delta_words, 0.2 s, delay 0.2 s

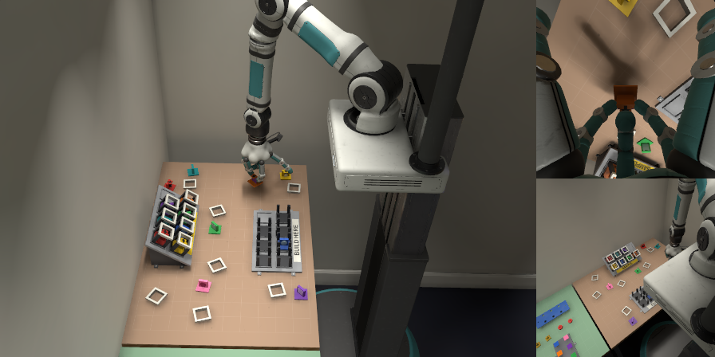R -5 1285 1513, 0 100 0, -25 0 -97, 90, tips 0 -119 127, 111 -36 129, 13 16 148, 12 -17 93, -19 -7 147. Base. Camera 2219, 2 65 76, 100 -3 0

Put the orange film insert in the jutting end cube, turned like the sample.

R right 52 up 14 near 76 ccw 32 close 15t500500500i500500500m491492494r500500500l511507494
